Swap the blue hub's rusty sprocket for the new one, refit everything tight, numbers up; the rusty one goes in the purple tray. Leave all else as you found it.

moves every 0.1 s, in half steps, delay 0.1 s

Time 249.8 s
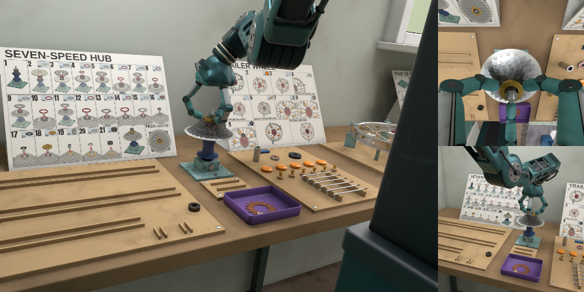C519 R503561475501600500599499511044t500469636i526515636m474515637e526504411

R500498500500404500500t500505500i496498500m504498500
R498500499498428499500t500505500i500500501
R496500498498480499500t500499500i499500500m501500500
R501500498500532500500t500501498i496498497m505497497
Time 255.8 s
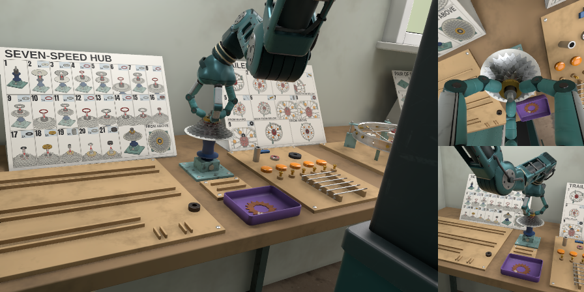C519 R503560475500600499593500463034t500474636i521512637m479512637e525511403

R497502501502592501500t500502499i498499499m502499499
R499502502502566501500t500499500i501500500m499500500
R499502502503536499500t500498500i501501500m499501500
Rt500497500i502501500m498501500
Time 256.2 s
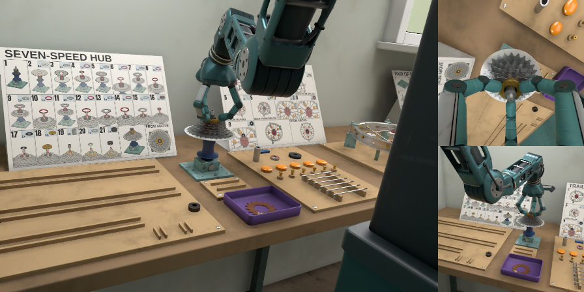C519 R503560475499600500541500409034t500474636i521512637m479512636e523516396

Rt500497500i503502500m497502500
Rt500497500i504502500m496502500
hold
R499500497500498500500i503501500m498501500
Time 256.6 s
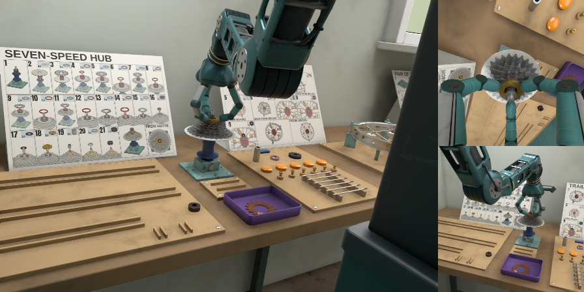C519 R503560476500600501536500407041t500470636i524514637m475514636e522516395

R499500497500484500500
R500502500498464499500
R502502501498432499500
R502500501499404502500
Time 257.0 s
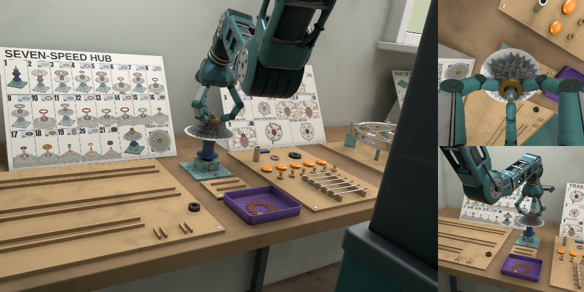C519 R503561475501600500548500412045t500469636i527515637m474515636e523516396

R502500501499392502500
R501498503500388500500
R499498502500388500500
R499500502499390502500t500501500i497498500m502499500
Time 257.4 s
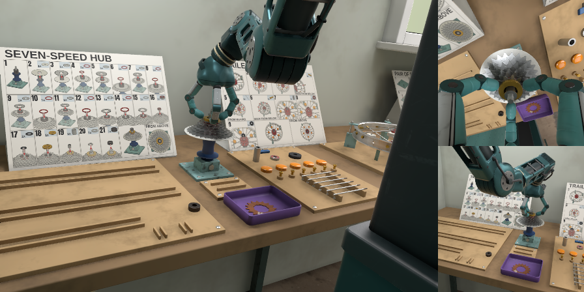C519 R503561475501600500595499470045t500469636i527515637m474515636e526510405

R501500503499388502500t500503500i495497500m504498500
R500498500499390502500t500503500m504498500
R500498500500406500500t500506500i496498500m504498500
R498500499500428500500i499500500m503498500
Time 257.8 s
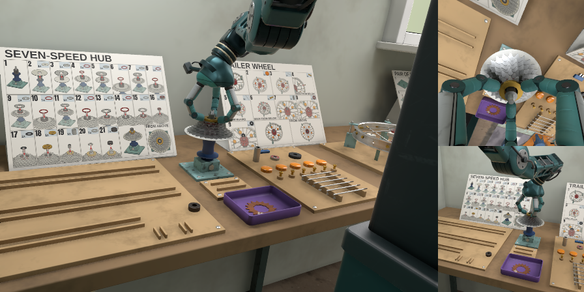C519 R503561475500600500587500550038t500471636i523513637m477514636e524496419

R496500498498476499500t500501500
R501500498498530499500t500500499i496497498m503498498
R503502499500572500500t500501498i494497497m505497497
R501502498500598500500
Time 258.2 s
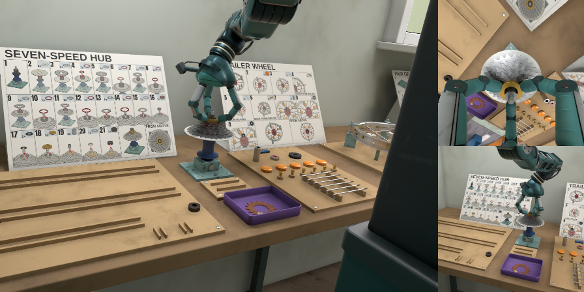C519 R503560476500600500575500566035t500474636i522513637m478513637e523489423

R500502496500610500500i496498498m504498498
R497502496501614503500
R497502496501614503500t500503499i495497498m505497497
R497502496500614500500
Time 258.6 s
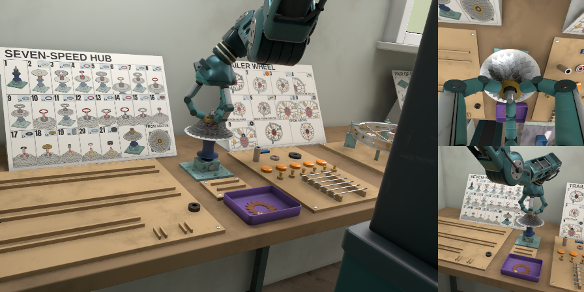C519 R503560476501600500600499506034t500473636i521512636m479512636e526506409

R496502498500614500500t500504498i494496497m506496496
R496502498502612501500t500503499i495497498m505497497
R498502499502592501500t500501500i498499499m502499499
R497502501502568501500t500499500i501500500m499500500
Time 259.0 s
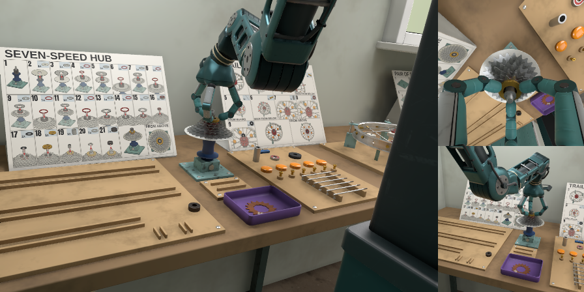C519 R503560475500600499572499430034t500474636i521512636m479512636e524515398

R497502501503540499500i501501500m499501500
Rt500497500i502501500m498501500
Rt500497500i503501500m497502500
Rt500497500i503502500m497502500
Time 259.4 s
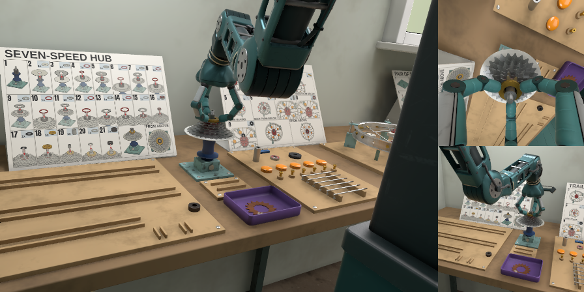C519 R503561475500600500536500407036t500473636i522513636m478513636e522516395

Ri503502500m497502500
hold
R500498500500490500500
R500500500500478500500t500500501
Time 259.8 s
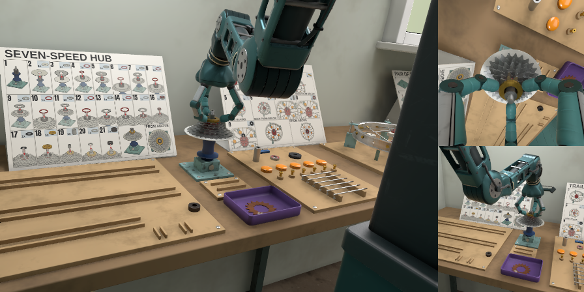C519 R503561475500600500536500407044t500469636i526515636m474515636e522516395

R500500500499472502500
R500500500499468502500
R502500501500442500500
R501500498500410500500
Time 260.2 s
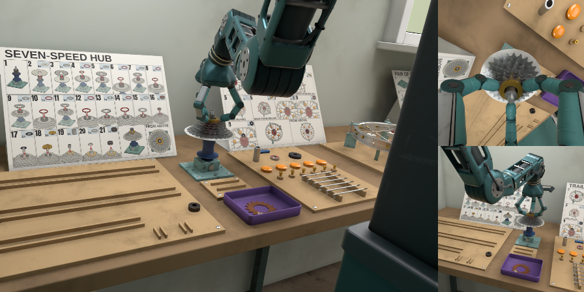C519 R503561475500600500554500416044t500469637i526515636m474515636e523515397

R502500501500392500500
R501500503500388500500
R501498503500388500500
R499498502499390502500t500503500i498499500m502499500
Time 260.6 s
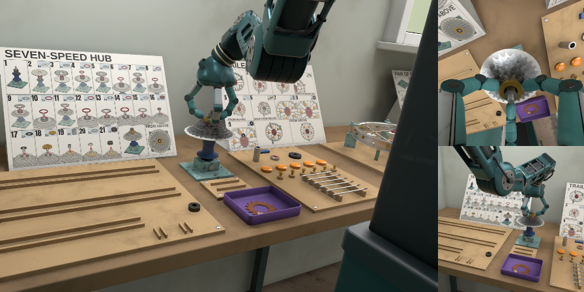C519 R503561475501600500597499474044t500469637i526515636m474515636e526510405

R500500500499390502500t500506500i494496500m507496500
R500500500500392500500i496498500m504498500
R499498502500408500500t500504500i496498500m504498500
R498498499498436499500t500499500i499500500
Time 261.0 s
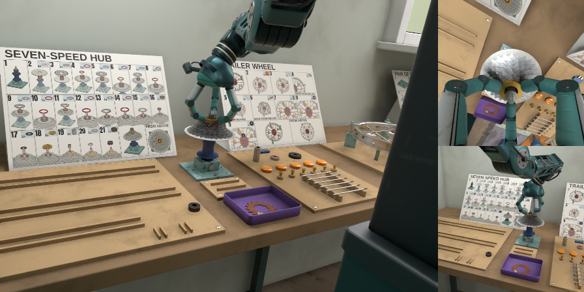C519 R503561476500600501585500553036t500474637i523513636m478513636e524495419

R499500497498484499500t500502498i496497498m505497498
R501502498500532500500m505497497
R501502498500572500500t500503498i495497497m506497497
R501502498500598500500i495497498
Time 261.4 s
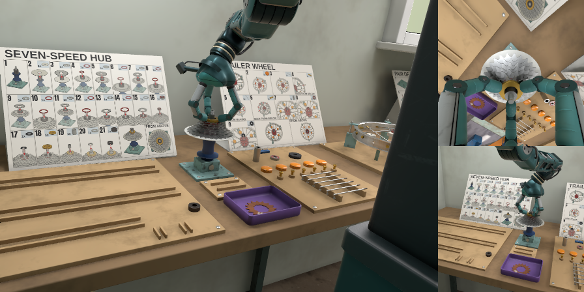C519 R503560476500600500571500570034t500474636i522513636m478512637e523490423

R501502498500612500500t500503499m505497498
R501502498499614502500
R501502498501614503500i494497497
R499502497502616501500
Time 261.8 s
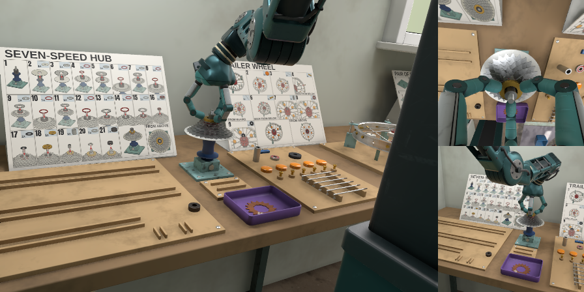C519 R503560476501600500600499506034t500474636i522513636m479512636e526506410

R499502497502616501500
R499502497502612501500t500504498m506497497
R499502497502592501500i493496496m507496497
R499502497502568501500t500505497m507496496
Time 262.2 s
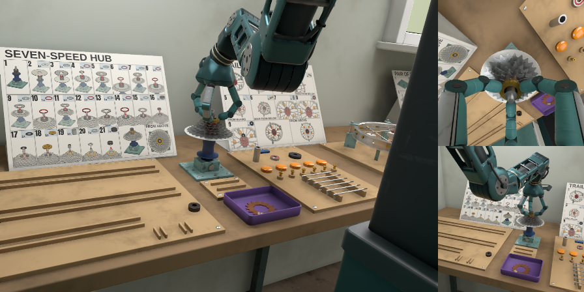C519 R503560476500600499564499423034t500474636i522513636m479512636e524515398

R499502497502540501500t500506497i492495495m508495496
R498502499
Rt500507496i491494495m509495495
hold
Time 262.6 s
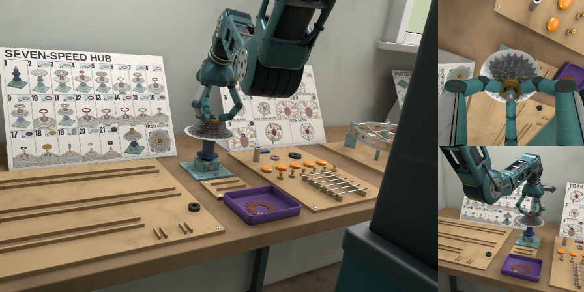C519 R503560475500600500537500407034t500474637i522512636m479512636e522516396

Ri492495495
Rt500503499i497498499m503498499
Rt500499500i501500500m499500500
Ri501501500
Rt500497500i502501500m498501500
Rt500497500i503502500m497502500
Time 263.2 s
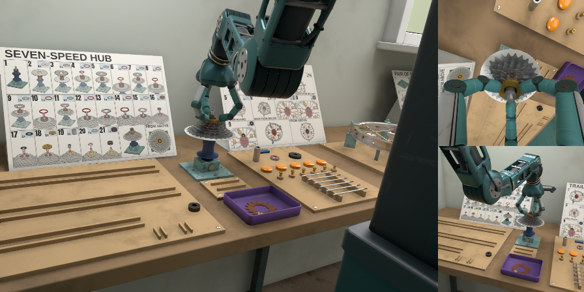C519 R503560475500600500537500407035t500473636i522513636m479512636e522516395

Rt500496500i504502500m496502500
Ri503502500
R500500500500498500500t500499500m497502500
R500500500500480500500
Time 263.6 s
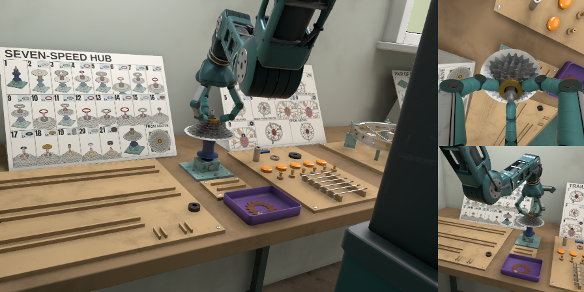C519 R503561475500600500537500407044t500469636i526515636m475515636e522516395

R500500500500456500500
R502500501500426500500i500500501
R502500501500402500500
R502498501500392500500
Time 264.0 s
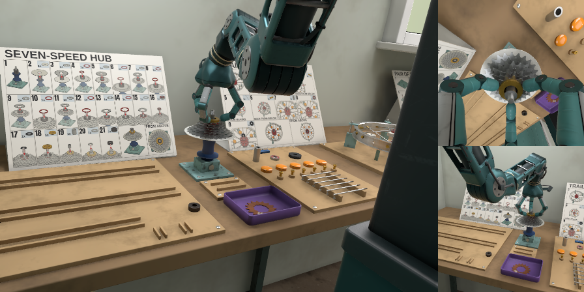C519 R503561475501600500571500430045t500469637i526515636m473516636e524515397

R501498503499388502500
R501500503499388502500
R499500502500388500500t500501500i498499500m502499500
R500498500500388500500t500506500i495497500m507496500
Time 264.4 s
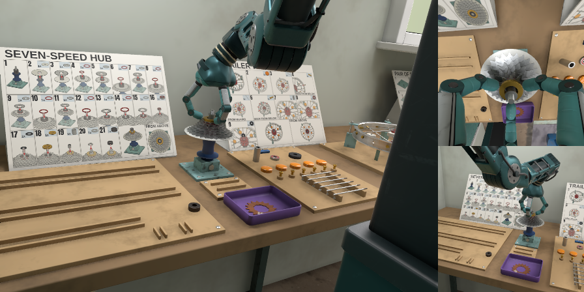C519 R503561475500600500600500505045t500469637i526515637m473516636e526507409

R499498502500392500500m509495500
R499498502500410500500t500505500i498499500m504498500
R500500500498436499500t500499500
R500502500498484499500t500502498i495497497m505497497
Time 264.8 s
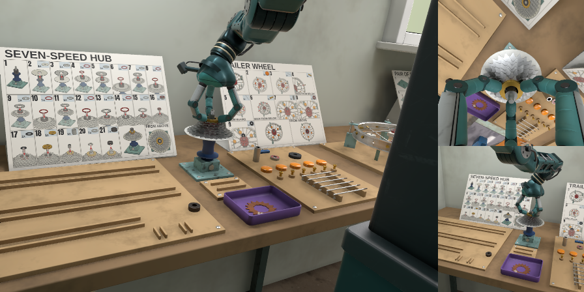C519 R503560475500600501572500570035t500474637i523513637m478512637e523491422

R500502500500532500500m505497497
R498502499500572500500t500503499i495497498
R499502497500600500500m506497497
R499504497500612500500t500504498i494497497m506496497
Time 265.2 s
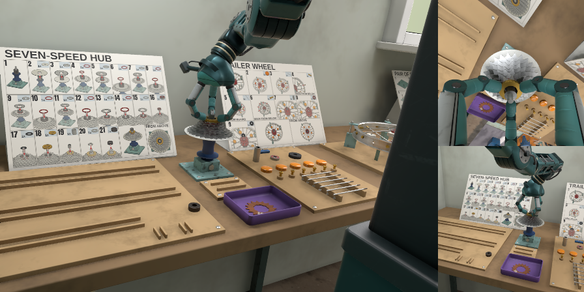C519 R503560476501600500589499546034t500474636i522512636m479512636e524494420

R500504496500614500500t500504498i493496497m507496497
R499502497502616501500t500505498i493496496m508495496
R498504499502616501500t500506497i492495496
R498504499501616503500t500507496i491495494m508495495
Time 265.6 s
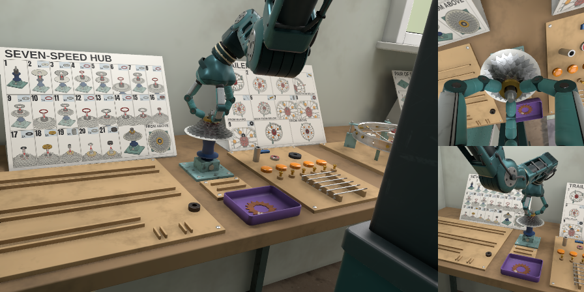C519 R503560475501600500594499466034t500473636i522513637m479512636e526509406

R496504498502612501500i491494494m509494494
R497502501502596501500
R499502502502572501500t500508496i489494494m510494494
R501502503503542499500t500509495i488493493m511494494
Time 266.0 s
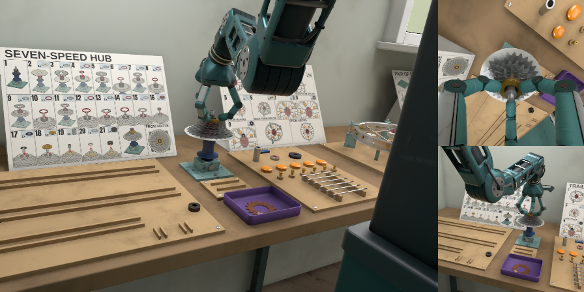C519 R503560475500600499547499412034t500473636i522512636m479512636e523515397

hold
Rt500510494i487492492m512492492
hold
Rt500509495i489493493m511493493
Rt500503499i496497498m504497498
Rt500499500i501500500m500500501
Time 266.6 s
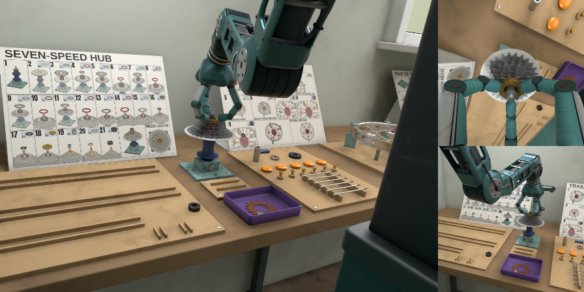C519 R503560475500600500537500407034t500473636i521512636m479512636e522516396

Rm499501500
Rt500497500i502501500m498501500
R500502500t500497500i503502500m497501500
Rt500496500i504502500m496502500
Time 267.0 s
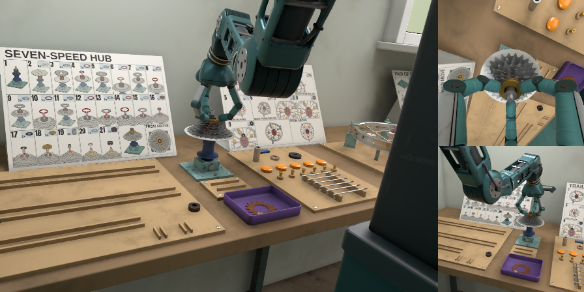C519 R503560475500600500536500407036t500472636i522513636m478513636e522516396

hold
R500498500500498500500t500499500i502501500m497502500
R500500500500486500500
R500502500500468500500t500501500
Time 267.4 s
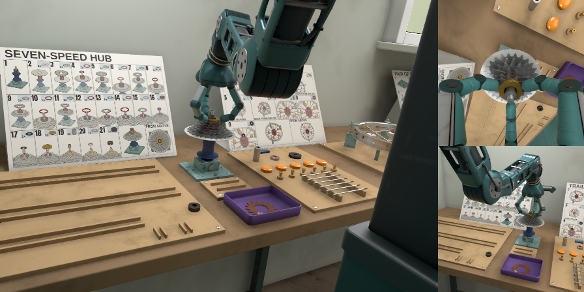C519 R503561475500600500537500407044t500468636i526515636m474515636e522516395

R500502500500444500500
R502500501499426502500
R502500501499416502500
R502500501500412500500t500503500i498499500m502499500
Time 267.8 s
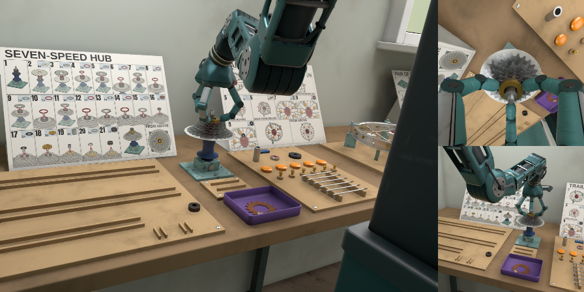C519 R503561475500600500569500428045t500469636i526515636m473515637e524515398

R500500500500412500500t500506500i496498500m507496500
R499498502500414500500i496498500m509495500
R499498502499426502500t500504500i496498500m504497500
R500500500499448502500t500500499i497498499m503498498
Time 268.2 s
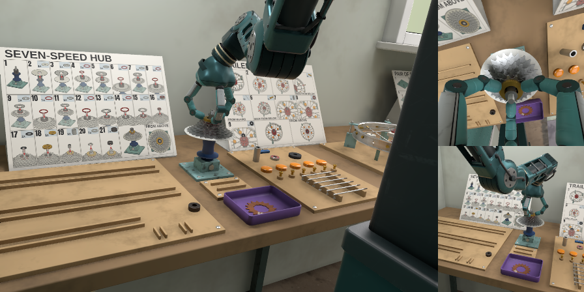C519 R503561475500600500597500476037t500473636i524514636m477513637e526508407

R500502500500488500500t500501498i495497497m504498496
R500502500500530500500m504498497
R498502499500568500500i496498498m503498498
R498502499498594499500t500503499m504497498
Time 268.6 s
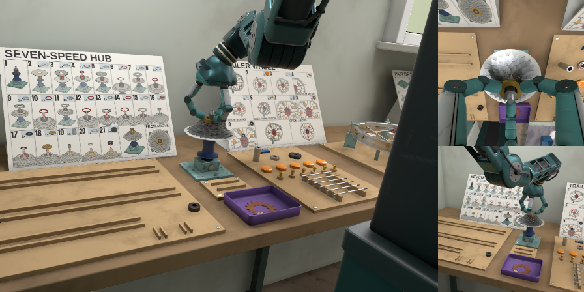C519 R503561475500600500600500496034t500474636i522513636m479512636e526506409

R498502499500604500500i496498498m505497498
R499502502500604500500t500504498i496497498m505497498
R500502500500588500500t500505498i494496497
R500502500503566499500i493496497m506496497
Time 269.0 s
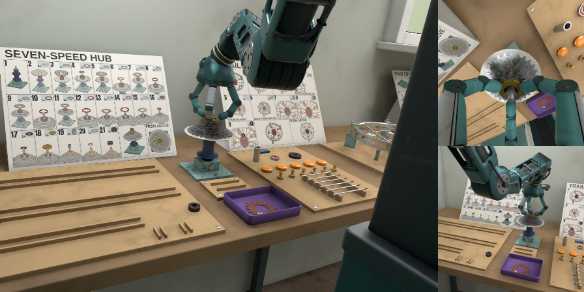C519 R503560475500600500579500439034t500474636i522513636m480512636e525514399

R499502502503538499500i493495496m507495495
Rt500506497i493495496m508495495
Rt500507496i492495495m508495495
Ri491494495m509494495
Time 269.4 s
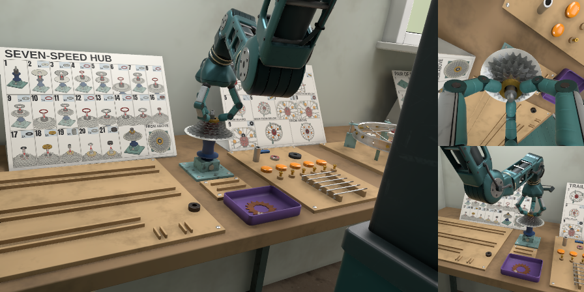C519 R503560475499600500549500413034t500473636i522513636m479512636e523516396

hold
R501504503t500509495i490493494m510493494
R501506503i489493493m511493493
R501508503500508500500t500510495i489492493m511492493
R501508503500516500500i488492492m512492492
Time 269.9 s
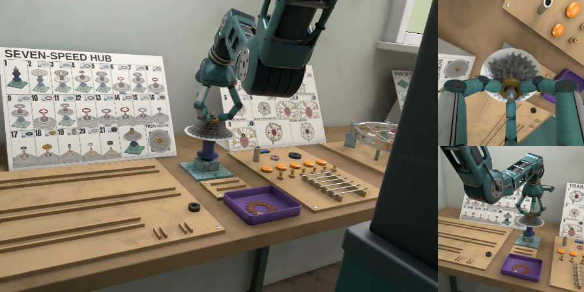C519 R503560475499600500549500413034t500474636i522513636m479512636e523516396

R501508503498522499500t500511494i488491492m512491492
R502508501498524499500i487491492m513491492
R502508501500518500500t500512493i486490491m514491491
Ri486490490m514490490
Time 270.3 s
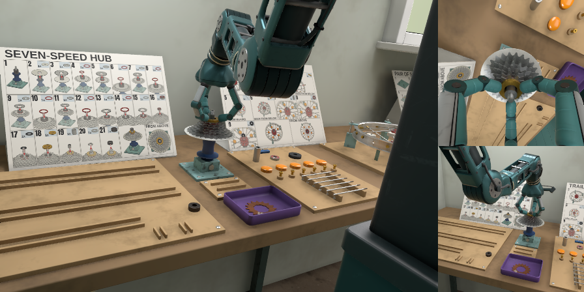C519 R503560475500600500536501407034t500474636i522513636m479512636e522516396

Rt500513493i485489490m515490490
R502508501498502499500t500513492i484489489m515489489
Rt500511494i487491492m513491492
Rt500504498i495496497m505496497
Rt500499500i500500501m500500501
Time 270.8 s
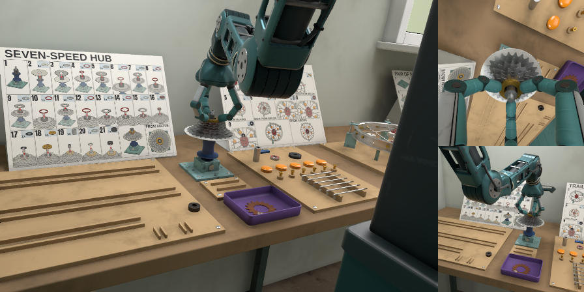C519 R503560475500600501536501407034t500474636i522513636m479512635e522516395

Ri501501500m499501500
Rt500498500i502501500m498501500
R502506501t500497500i503502500m497502500
Rt500496500i503502500m496502501
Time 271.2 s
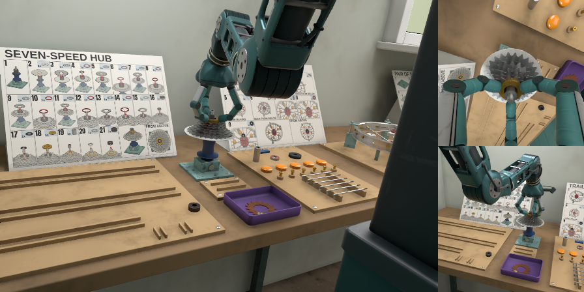C519 R503561475500600500535500406035t500473636i522513635m479512635e522516395

Rm497502501
R500500500500498500500t500497500
R500500500500486500500
R500498500500468500500t500499500
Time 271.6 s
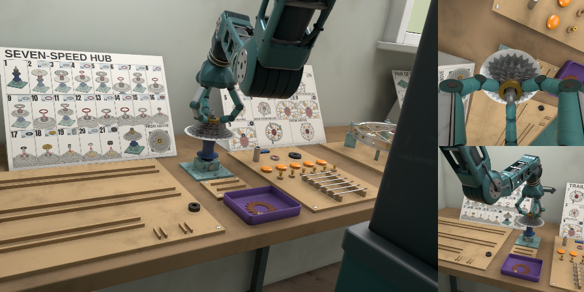C519 R503561475500600500535500406043t500469636i525515635m475514636e522516395

R500498500500442500500t500501500
R502500501500420500500
R502500501500410500500t500501501i501500501m499501501
R502500501500406500500
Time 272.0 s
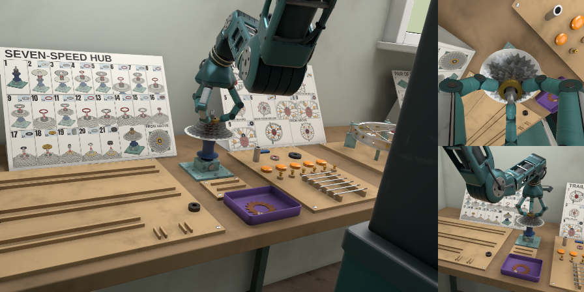C519 R503561475500600500569500427044t500469636i526515635m475515636e524515398

R499500502500406500500
R499500502499406502500
R500500500499406502500
R502500501500408500500t500503500i498499500m502499500
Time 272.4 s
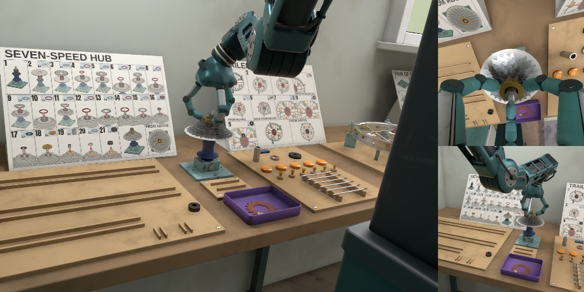C519 R503561475500600500599500489044t500469636i526515636m474515637e526507408

R499500502500406500500t500506500i493496500m505497500
R499500502500408500500i496498500
R499500502500420500500t500504500i499499500m501500499
R497500501498442499500t500501499i496498498m505497497
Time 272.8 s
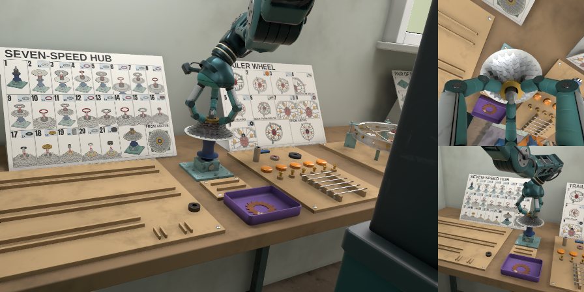C519 R503561475500600500588500548039t500473636i523513636m475515638e524494420

R498500499498484499500t500508494i486492491m515491490
R500500500500528500500t500515490i478487484m525486482
R501502498500566500500t500517489i476486482m528484478
R501502498500594500500
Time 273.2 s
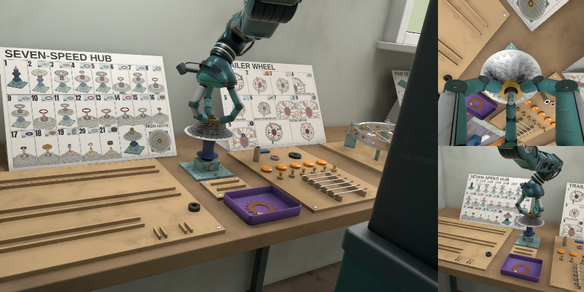C519 R503561476500600500574500567038t500474635i522513636m474515638e523489423

R501502498500606500500
R502504496500608500500t500518489i476486481m523487483
R500504496500610500500
R500504496500612500500
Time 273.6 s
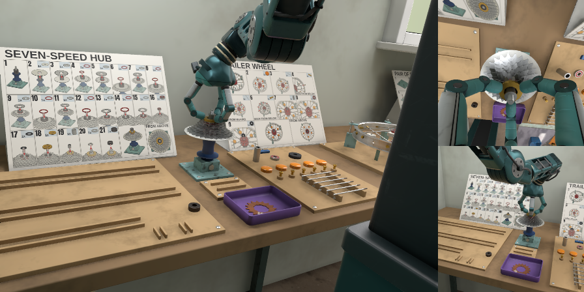C519 R503561476500600500600500504033t500475636i522512636m479512635e526505411

R500506496499610502500
R498506495500608500500
R496506498500592500500
R496506498502570501500
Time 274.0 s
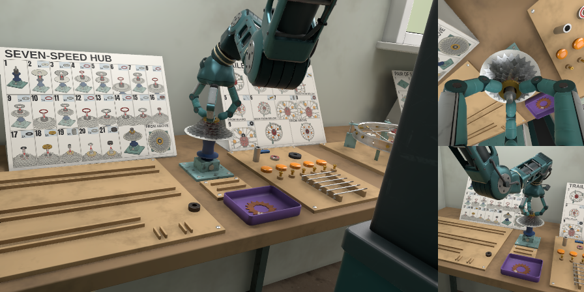C519 R503560475500600500575500434033t500474636i521512636m479512636e525514400

R496506500500544500500
R496506503500522500500t500520487i478486481m521488483
hold
Ri479486482m520488484
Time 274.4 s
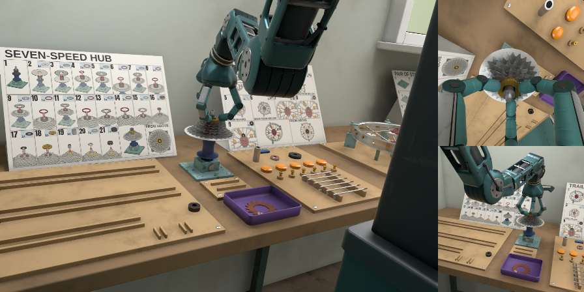C519 R503560475500600501553501415033t500472637i520511636m481511636e523516396

Rt500518490i482488486m516490488
Rt500507497i493495496m507496496
Rt500499500i500500501m499500500
Rt500499500i501501500
R495504504t500498500i502501500m498501500
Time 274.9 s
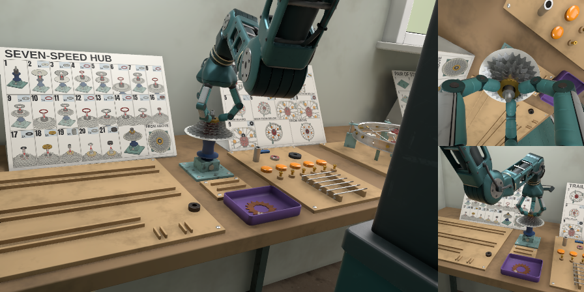C519 R503560475500600501552501415033t500471637i520511636m481511636e523516396

R495494504t500497500i503502500m497501501
R494478503
R494452503t500499500m497501500
R496432500t500501500
